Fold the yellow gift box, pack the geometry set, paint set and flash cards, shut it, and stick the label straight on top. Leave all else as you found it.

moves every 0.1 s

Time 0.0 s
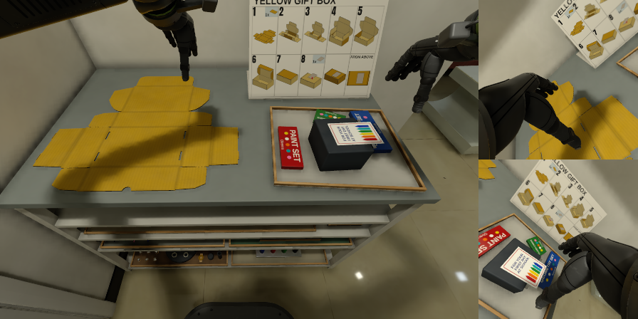C552 R573559335500600500501500600081t513490603i518589604m503589605r489590602l476588586e621539257 L472556356500600500499500400081t513510603i518411604m503410605r489410602l476412586e406524295

R499499499 L499499499
R499498499 L499498499
R499494499e500495501 L499494499e501496501
R499489499e500489501 L499489499e501490501
R499482499e500482501 L500483499e500483501
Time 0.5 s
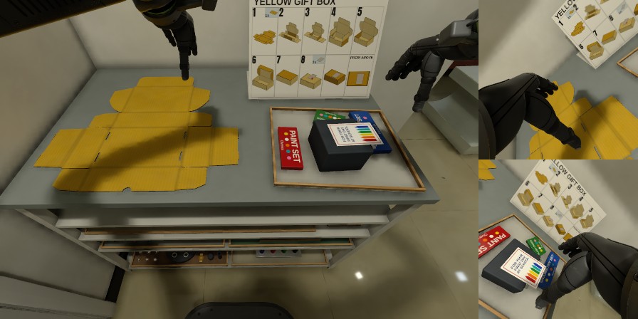C552 R573559335500600500501500600081t513490603i518589604m503589605r489590602l476588586e621538258 L472556356500600500499500400081t513510603i518411604m503410605r489410602l476412586e406523295

R499477499e500477501 L499477498e500477501
R499471499e500472501 L499472499e501473500
R499466499e499471502 L499467499e501471500
R499465499e499470502 L499465499e502470500
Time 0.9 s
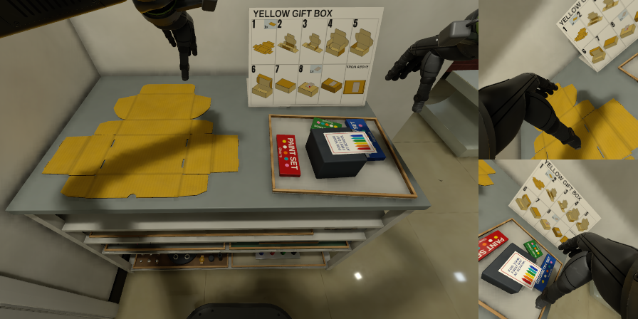C552 R573559335500600500501500600081t513490603i518589604m503589605r489590602l476588586e620539258 L472556356500600500499500400081t513510603i518411604m503410605r489410602l476412586e406524294

R500467499e499471502 L500467499e501471500
R500470499e500472501 L499470499e501472500
R500473499e500473500 L499474499e500474501
R499472499e500472501 L499471499e500473501
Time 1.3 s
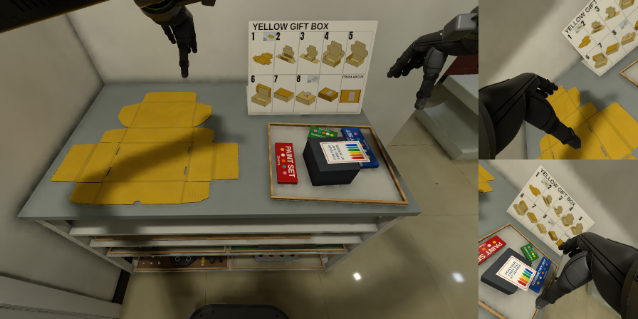C552 R573557335500600500501500600081t513490603i518589604m503589605r489590602l476588586e620539258 L472555356500600500499500400081t513510603i518411604m503410605r489410602l476412586e406523294

R499471499e500471501 L499471499e501472501
R499470498e499471501 L499470499e501472500
R499473498e500474501 L499474498e501474500
R499475499e500475501 L499475498e500476501
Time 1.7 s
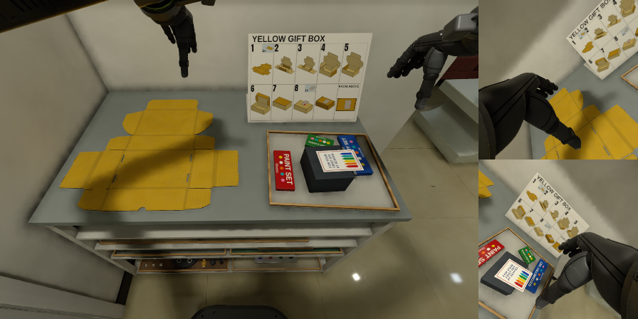C552 R573557335500600500501500600081t513490603i518589604m503589605r489590602l476588586e620538258 L472554356500600500499500400081t513510603i518411604m503410605r489410602l476412586e406523294

R499472499e500473501 L499473499e501474501
R499472499e500472501 L499473499e501474501
R499472499e500473501 L499472499e501473501
R499472499e500472501 L499471498e501473501
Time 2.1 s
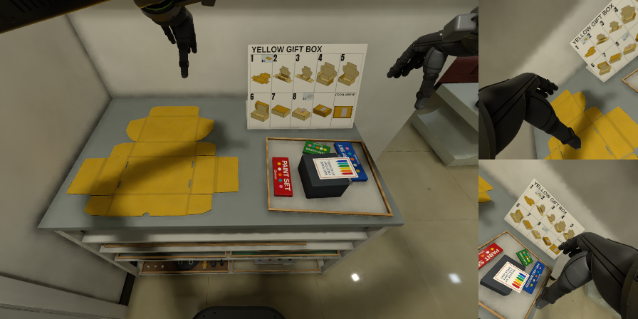C552 R573557335500600500501500600081t513490603i518589604m503589605r489590602l476588586e620537258 L472555356500600500499500400081t513510603i518411604m503410605r489410602l476412586e406522294

R500472499e500472501 L499472499e501473501
R500472499e500472501 L499472499e501473501
R499471498e500472501 L499472499e501473501
R499471498e499472501 L500471499e501472501
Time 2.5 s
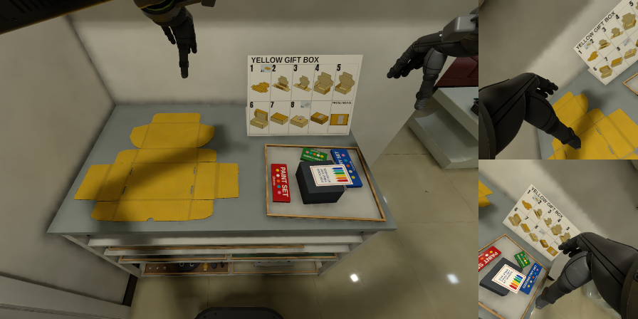C552 R573558335500600500501500600081t513490603i518589604m503589605r489590602l476588586e620539258 L472555356500600500499500400081t513510603i518411604m503410605r489410602l476412586e406523294

R499472498e500472501 L499472499e501472501
R499474499e500472501 L499474498e500473501
R499478499e500474500 L499478498e499475501
R499483499e500480500 L499484498e500481501
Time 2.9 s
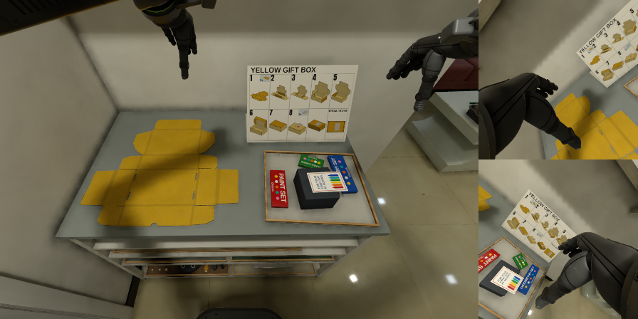C552 R573559335500600500501500600081t513490603i518589604m503589605r489590602l476588586e620539258 L472556356500600500499500400081t513510603i518411604m503410605r489410602l476412586e406524294

Re500488500 L499490499
R499495499
hold
hold
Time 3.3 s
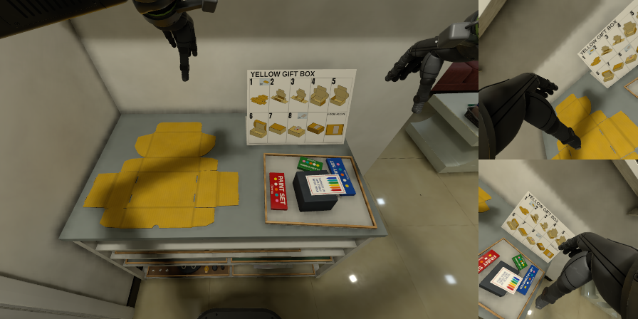C552 R573559335500600500501500600081t513490603i518589604m503589605r489590602l476588586e621539257 L472556356500600500499500400081t513510603i518411604m503410605r489410602l476412586e406524294

hold
B499502500
B497511503
B492525507
B487537510
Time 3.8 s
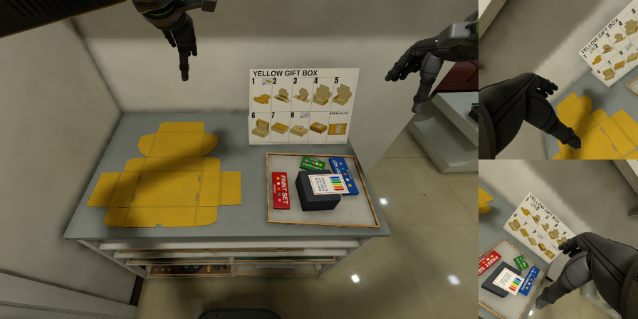C552 R572560335499600500501500600081t513490603i518589604m503589605r489590602l476588586e618539257 L471556356499600500499500400081t513510603i518411604m503410605r489410602l476412586e403524293

B486541510
B488536509
B493521505
hold
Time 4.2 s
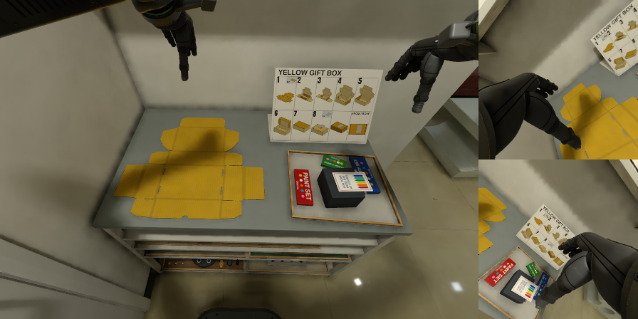C551 R574558335501600500501500600081t513490603i518589604m503589605r489590602l476588586e625539258 L472556356501600500499500400081t513510603i518411604m503410605r489410602l476412586e410524296

hold
hold
hold
hold
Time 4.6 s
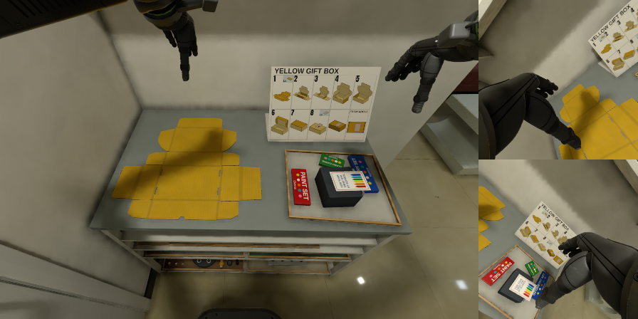C552 R573560335499600500501500600081t513490603i518589604m503589605r489590602l476588586e618539257 L471556356499600499499499400081t513510603i518411604m503410605r489410602l476412586e404524294

hold
hold
hold
hold
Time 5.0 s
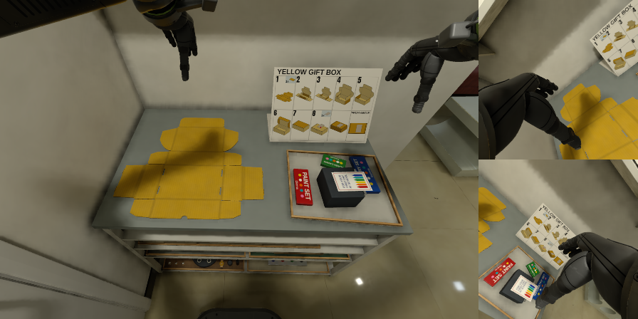C552 R573559335500600500501500600081t513490603i518589604m503589605r489590602l476588586e622539257 L472556356500600500499500400081t513510603i518411604m503410605r489410602l476412586e407524295

L501500499
hold
hold
hold
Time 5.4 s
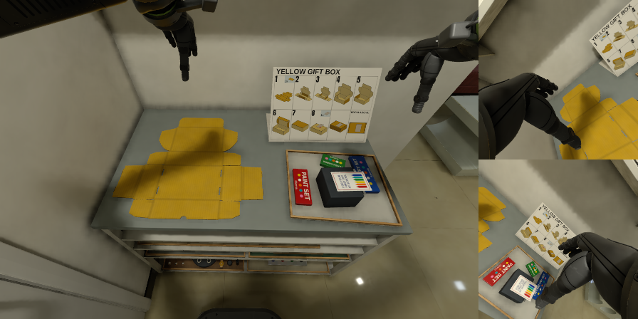C552 R573559335500600500501500600081t513490603i518589604m503589605r489590602l476588586e621539257 L472556356500600500499500400081t513510603i518411604m503410605r489410602l476412586e406524294

L502499499500502500500
L509500500501505499500e503507505
L517500501503509499500e506514510
L525500502505514498500e508523514
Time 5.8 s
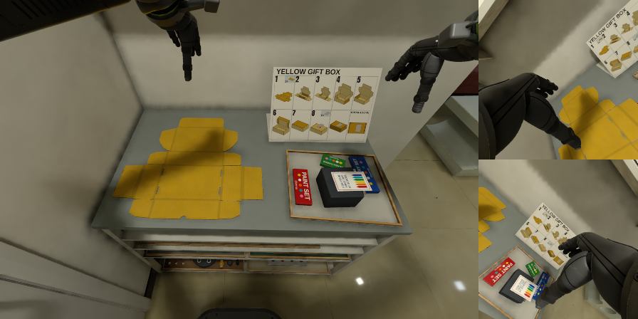C552 R573559335500600500501500600081t513490603i518589604m503589605r489590602l476588586e620539257 L474556356500600501494501400081t513510603i518411604m503410605r489410602l476412586e406525296

L531499504507518496500e510531517
L535498505508521494500e512541519
L536496507510523492500e513549519
L532495510512522490500e515560518
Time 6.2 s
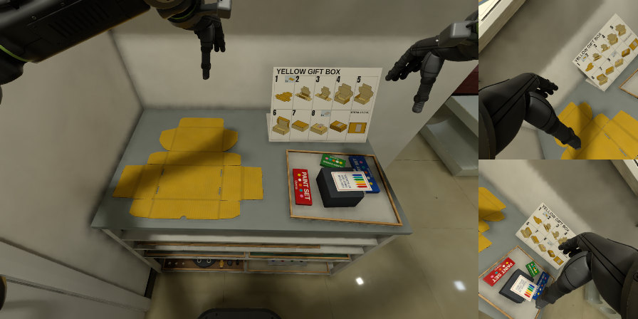C552 R573559335500600500501500600081t513490603i518589604m503589605r489590602l476588586e621539257 L486556358506599508472510404081t513510603i518411604m503410605r489410602l476412586e410537301

Re500500501 L523494514514520488500e516567514
L509496520516515486500e517576509
L491500528516510485500e516581501
L470510535516502485500e515585492
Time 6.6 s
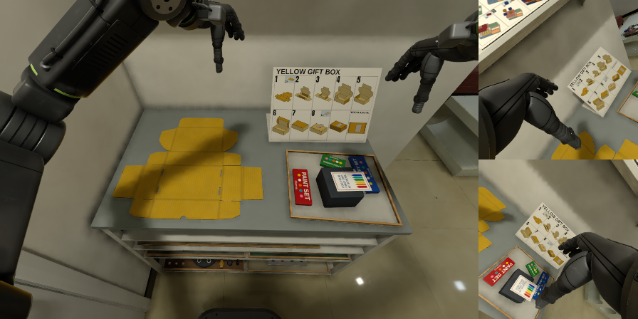C552 R573559335500600500501500600081t513490603i518589604m503589605r489590602l476588586e620539257 L492554365524595521457530415081t513510603i518411604m503410605r489410602l476412586e415560305

L447524540514495487500e515586483
L425543541511487490500e515587473
L405564537507481494500e515584464
L390585527502477498500e514579456
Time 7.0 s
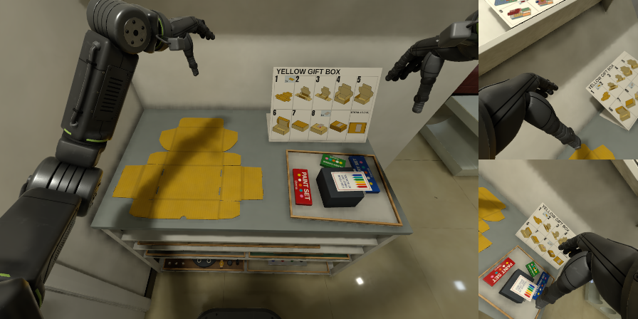C552 R573559335500600500501500600081t513490603i518589604m503589605r489590602l476588586e621539257 L472564379533587536470546417081t513510603i518411604m503410605r489410602l476412586e420588298

L381602511497474503500e513571450
L379613493492473506500e513563446
L383617475488474510500e512553445
L392613460486476511500e511543447
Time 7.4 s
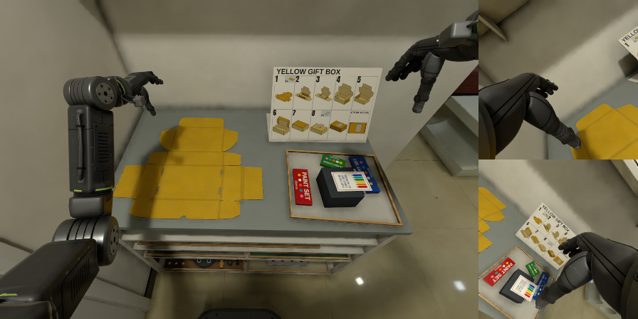C552 R573559335500600500501500600081t513490603i518589604m503589605r489590602l476588586e621539257 L433600380520590539493540409081t513510603i518411604m503410605r489410602l476412586e424611280

L406602451485479512500e509534452
L423585449485483511500e508526459
L441566453487487509500e506518468
L460545464490491507500e504511478
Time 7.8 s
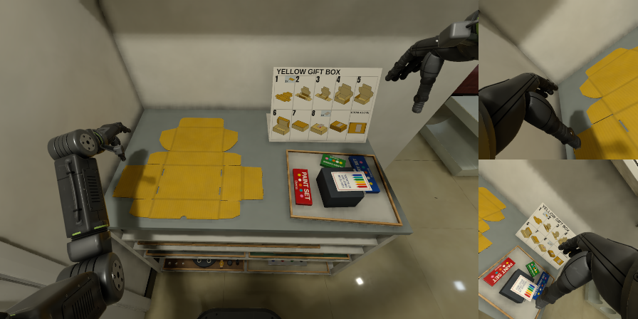C552 R573559335500600500501500600081t513490603i518589604m503589605r489590602l476588586e621539258 L404630365502597526509526404081t513510603i518411604m503410605r489410602l476412586e426621266

L477525478e502505488
hold
hold
hold
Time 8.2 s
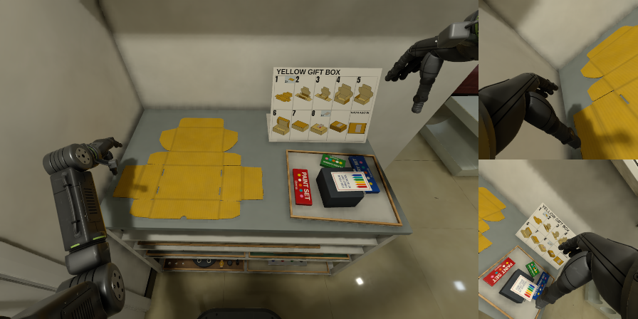C552 R573559335500600500501500600081t513490603i518589604m503589605r489590602l476588586e621539258 L398637359498598521512521403081t513510603i518411604m503410605r489410602l476412586e427622262

hold
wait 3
L500499498
hold
hold
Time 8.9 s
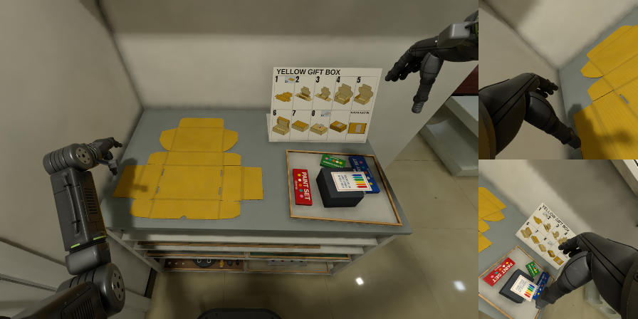C552 R573559335500600500501500600081t513490603i518589604m503589605r489590602l476588586e621539258 L398637359497598521512521403081t513510603i518411604m503410605r489410602l476412586e427622262

hold
hold
R499500500
R497502504501499498500
R494505511502499496500
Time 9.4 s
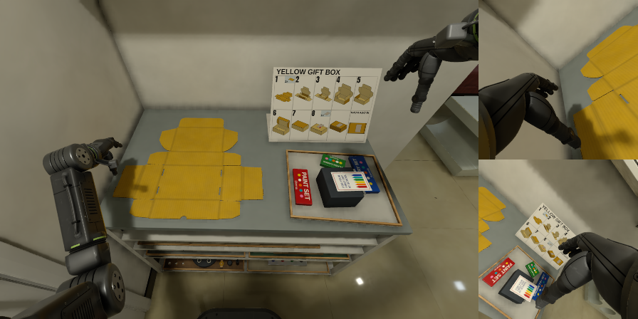C552 R573560336501600500500500600081t513490603i518589604m503589605r489590602l476588586e620539258 L398637359497598521512521403081t513510603i518411604m503410605r489410602l476412586e427622262

R488510520503498493500e491502523
R481516529504496491500e487505532
R473523536505494489500e481511542
R463530542507492489500e476519548
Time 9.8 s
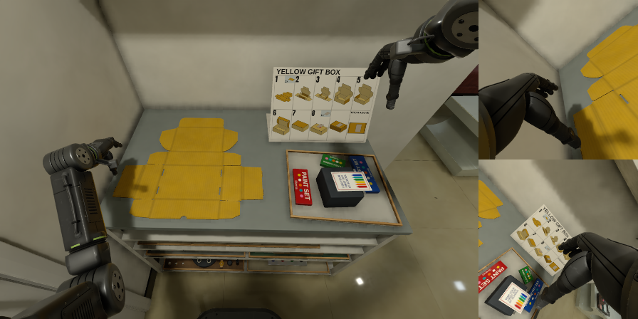C552 R568564345510599504497497600081t513490603i518589604m503590605r489590602l476588586e617540267 L398637359497598521512521403081t513510603i518411604m503410605r489410602l476412586e427622262

R452539545509490490500e470531553
R440548544510489492500e464543555
R431557540510489496500e459556550
R424564533510490499500e452569544
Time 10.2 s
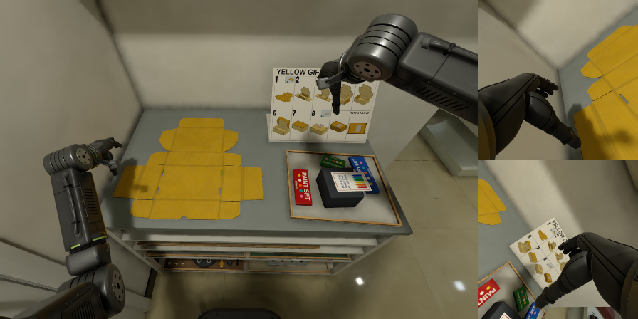C552 R548581362519597516483487598081t513490603i518589604m503590605r489590602l476588586e606552285 L398637359497598521512521403081t513510603i518411604m503410605r489410602l476412586e427622262

R421569524509491503500e448580533
R421572513508493507500e444587520
R426574503506497509500e443590505 L500499499
R434573494504500511500e443589491
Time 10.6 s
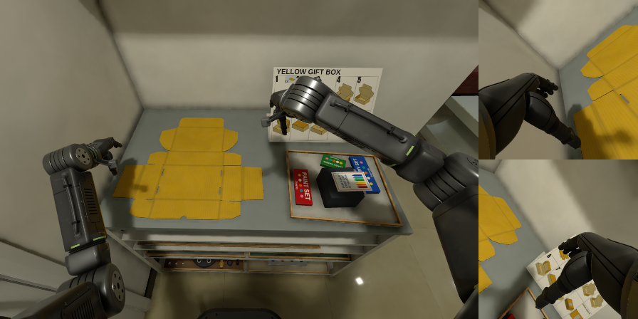C552 R523605367511597524477479595081t513490603i518589604m503590605r489590602l476588586e588578294 L398637359497598521512521403081t513510603i518411604m503410605r489410602l476412586e427622261

R444570488502504511500e444583479
R454565483500506510500e448574470
R465559480499507508500e453562466
R474551479498508507500e459550465
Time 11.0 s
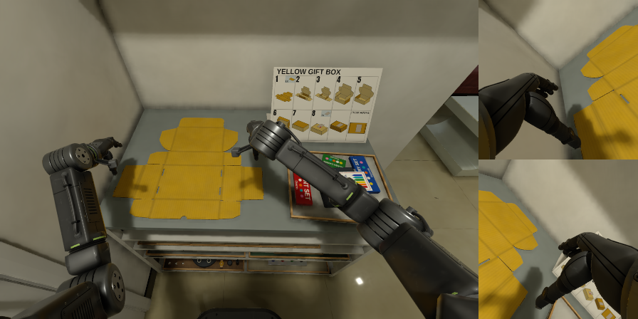C552 R508624363502597523485477596081t513490603i518589604m503590605r489590602l476588586e571604286 L399637359497598521512521403081t513510603i518411604m503410605r489410602l476412586e427622262

R482541481498507505500e467537469
R488530484498506504500e476525476
R493518489e485515485
R497509494
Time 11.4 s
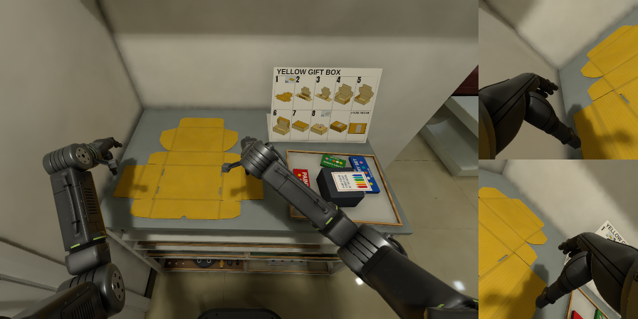C552 R503636358498598521493479598081t513490603i518589604m503590605r489590602l476588586e562614277 L399637359498598521512521403081t513510603i518411604m503410605r489410602l476412586e427622262

hold
hold
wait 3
R501498498
R502498498
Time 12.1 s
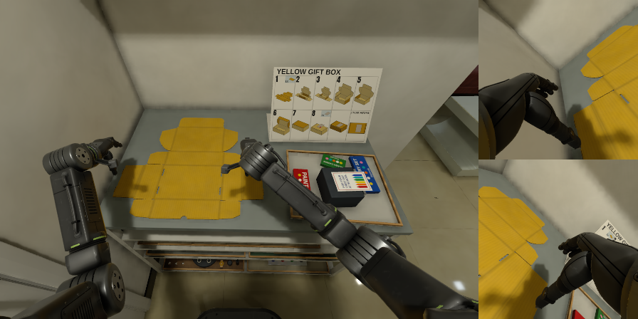C552 R503637358498598521493479598081t513490603i518589604m503590605r489590602l476588586e561615277 L399637359498598521512521403081t513510603i518411604m503410605r489410602l476412586e427622262

hold
hold
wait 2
Lm500502500
Li498500500m500517498r500511501l500503502
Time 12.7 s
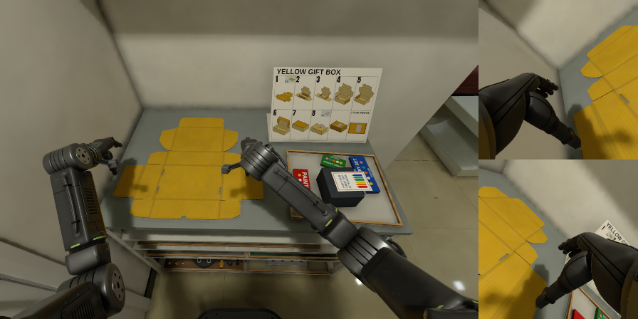C552 R503636357498598521493479598081t513490603i518589604m503590605r489590602l476588586e562615276 L399637359498598521512521403081t513510603i518411604m503412605r489410602l476412586e427622262

Li496500500m500540486r500533495l501520506
Li496500500m501547466r501552474l505547495
Li497500500m502534461r502542457l506551471
Lm502514472r502522463l504533461
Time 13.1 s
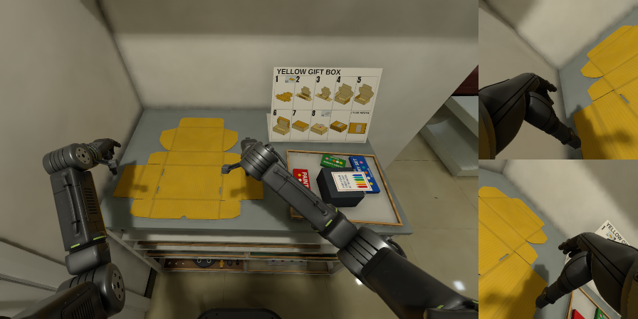C552 R503636357498598521493479598081t513490603i518589604m503590605r489590602l476588586e562615276 L399637359498598521512521403062t513510603i514411604m504460575r491462578l481458581e427622262

Lm501503488r501504480l501509470
Ll500500489
Lr500500495l501500496
Rm500498500 Lm500500499r500501497l500499498
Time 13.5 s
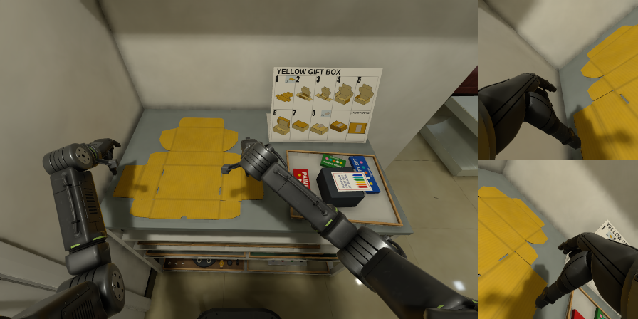C552 R503636357498598521493479598081t513490603i518589604m503590605r489590602l476588586e562615276 L399637359498598521512521403061t513511603i513411604m505463563r492466557l482468552e427622262

Ri498500500m500483498r500489501l500497502 Lr500500498l500499498
Ri496500500m500460486r500467495l501480506 Lr500500499
Ri496500500m501453466r501448474l505453495
Ri497500500m502466461r502458457l506449471
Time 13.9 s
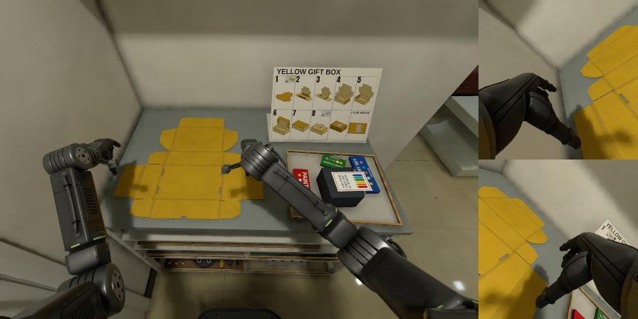C552 R503636357498598521493479598064t513490603i514589604m504543582r490545588l480552589e562615276 L399637359498598521512521403061t513511603i513411604m505463562r492466556l482467550e427622262

Rm502486472r502478463l504467461
Rm501497488r500496480l501491470
Rr500499495l500500489
Rr500500498l501500497
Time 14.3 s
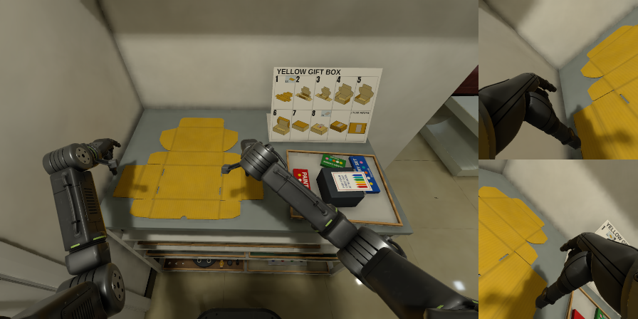C552 R503636357498598521493479598061t513489603i513589604m505537563r491534559l482532553e562615276 L399637359498598521512521403061t513511603i513411604m505463562r492466555l482467550e427622262

R502510506496500500500m500500499r501500498l501500498 L501510506496500500500e492495507
R505525515491500499500 L502525516490500499500e486488517
R507539524486501499500r500500498 L502538525486500498500
R508545528484501499500r500500498 L501544530484500498500
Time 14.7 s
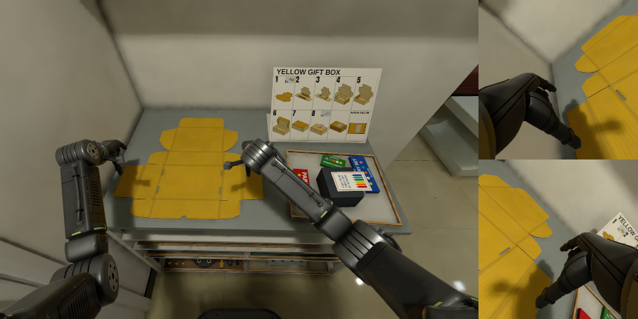C552 R504645363499599510493490599061t513489603i513589604m505537562r492534557l483532551e559613279 L399646365499599510512510401061t513511603i513411604m505463562r492466555l482467550e424620266

R508548527484501499500 L501547529484500498500
R507549524485500499500 L501548525486500498500
R505549517489500499500 L502548518489500499500
R503547511493500500500 L501547511493500500500
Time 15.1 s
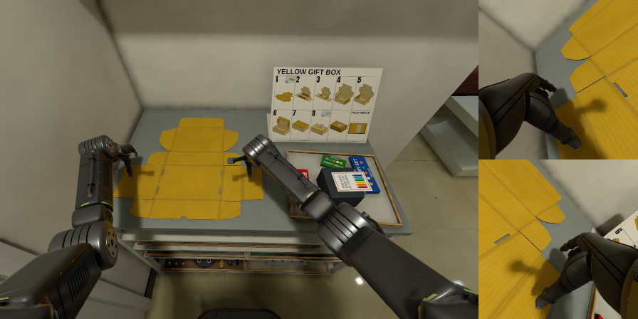C552 R506662370501600493493507600061t513489603i513589604m505537562r492534556l483532551e551608286 L399662372501600494512494401061t513511603i513411604m505463562r492466555l482467550e423611279

R502536504496500500500 L501535505496501500500
R501520501 L501520501
R501507499
hold
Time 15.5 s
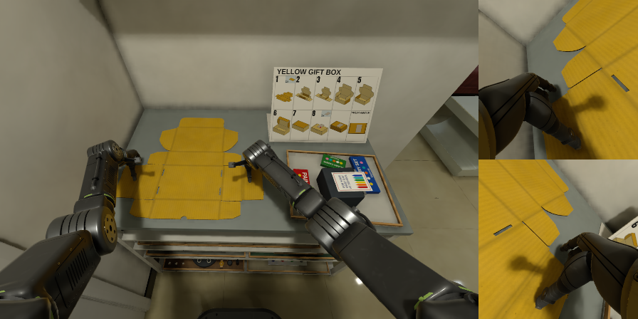C552 R506669371501600491493509599061t513489603i513589604m505537562r492534556l483532551e546606288 L399670373501600491511491401061t513511603i513411604m505463562r492466555l482467550e423606285

hold
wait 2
L501498499
L502498499
hold
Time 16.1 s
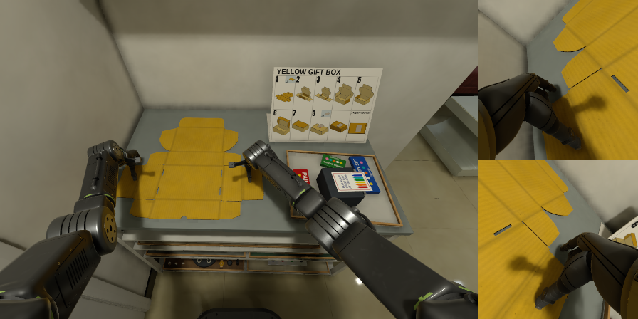C552 R506669371501600491493509599061t513489603i513589604m505537562r492534556l483532551e546606288 L399670373501600491511491401061t513511603i513411604m505463562r492466555l482467550e423606285

L502498498
hold
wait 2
L501499499
R501501499 L501500499
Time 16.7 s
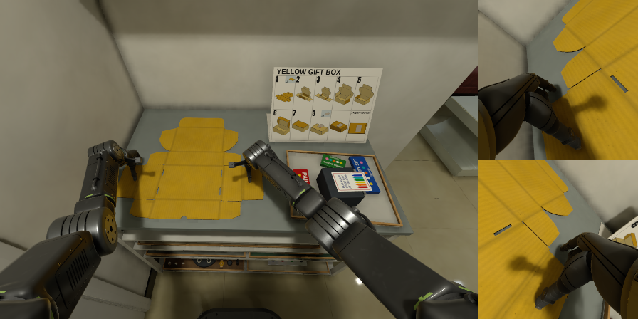C552 R506669371501600491493509599061t513489603i513589604m505537562r492534556l483532551e546606288 L400670373501600491511491401061t513511603i513411604m505463562r492466555l482467550e423606285

R501502499 L501502498
R501504498 L501503498
R501504498 L501503497
R501504498 L501502498
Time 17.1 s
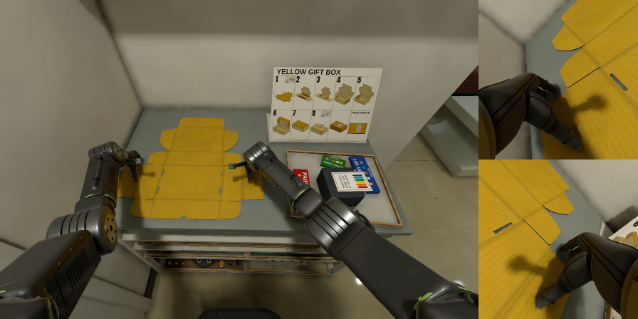C552 R507671370501600491493509599061t513489603i513589604m505537562r492534556l483532551e545606288 L400671373501600491511491401061t513511603i513411604m505463562r492466555l482467550e423606285

R500503498 L501502498
R500503498 L501503498
R501503498 L501503498
R501504498 L501503498
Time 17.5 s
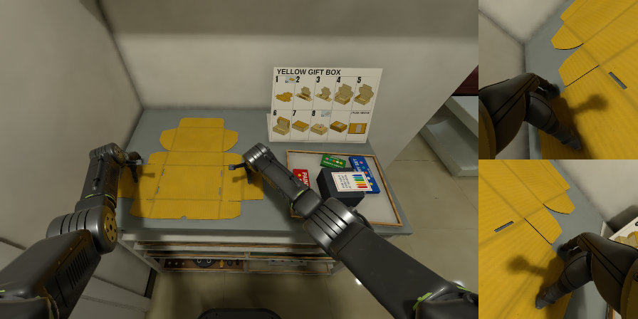C552 R506672371501600491493509599061t513489603i513589604m505537562r492534556l483532551e544606288 L400672373501600491511491401061t513511603i513411604m505463562r492466555l482467550e423605285

R501504497 L501504498
R501499499 L501499499
hold
Ri500498501
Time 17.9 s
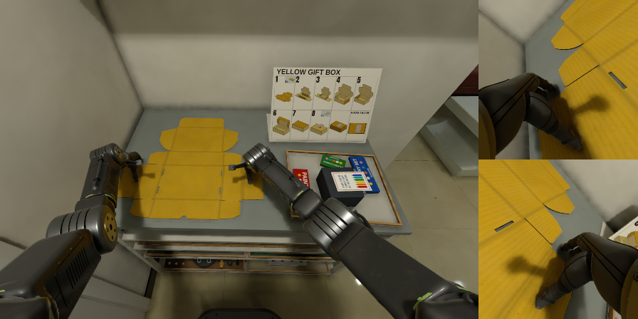C552 R506672371500600492493508599061t513489603i513590604m505537562r492534556l483532551e544606288 L400672373501600492511492401061t513511603i513411604m505463562r492466555l482467550e423605286

hold
Li500501500
Ri500499500 L501499498
R501500498 L501499497
R501500493 L501500493
